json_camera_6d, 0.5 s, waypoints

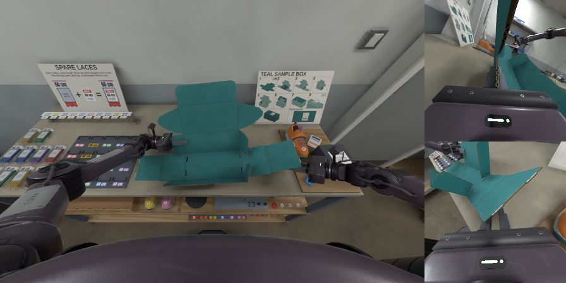R 333 103 608, -75 -3 66, 57 -53 62, 14. L -133 0 694, 100 -3 -6, -3 54 -84, 2. Base. Head 0 52. Camera 1493, 0 -61 -79
{"right": {"position": [0.333, 0.103, 0.608], "rotation": [-0.335, -0.844, -0.418, 0.573, -0.535, 0.621], "gripper": 0.014}, "left": {"position": [-0.133, 0.000, 0.694], "rotation": [-0.057, -0.843, -0.535, -0.033, 0.537, -0.843], "gripper": 0.002}, "base": [0.000, 0.000, 0.000], "head": [-0.001, 0.908]}

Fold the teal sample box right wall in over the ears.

{"right": {"position": [0.285, 0.088, 0.587], "rotation": [0.209, -0.942, -0.264, 0.662, -0.062, 0.747], "gripper": 0.022}, "left": {"position": [-0.126, 0.013, 0.710], "rotation": [0.045, -0.841, -0.539, -0.005, 0.539, -0.842], "gripper": 0.000}, "base": [0.000, 0.000, 0.000], "head": [-0.002, 0.908]}
